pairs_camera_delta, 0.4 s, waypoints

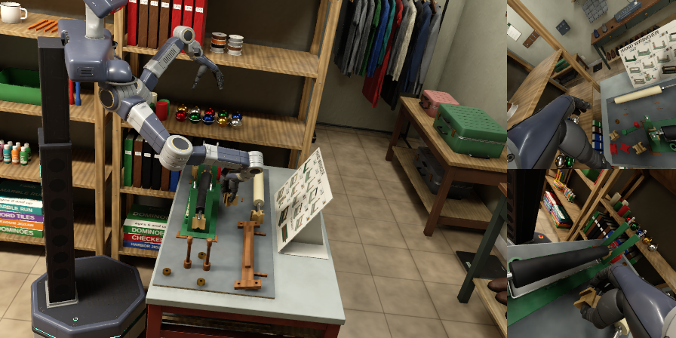R -97 108 1953, -14 88 46, -51 -46 72, 25, tips 16 27 124, 21 67 125, 4 66 125, -12 65 122, -27 65 109. L -192 -343 2067, -14 88 46, -91 6 -40, 96, tips 15 12 123, 21 -106 124, 4 -106 125, -13 -107 122, -28 -104 102. Base. Camera 1114, 14 -88 -46

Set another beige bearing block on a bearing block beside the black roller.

R: position x=-10 y=-87 z=+11 rotation rx=-1.0 ry=+5.8 rz=+3.0 grip=-14 thumb thumb_x=-1 thumb_y=+18 thumb_z=-5 index index_x=+0 index_y=-9 index_z=-2 middle middle_x=+0 middle_y=-4 middle_z=-1 ring ring_x=+0 ring_y=-4 ring_z=-1 little little_x=+0 little_y=+0 little_z=+0 | L: position x=+0 y=+0 z=+0 rotation rx=+0.0 ry=+0.1 rz=-0.1 | base forward=+0 left=+0 turn_left=+0.0
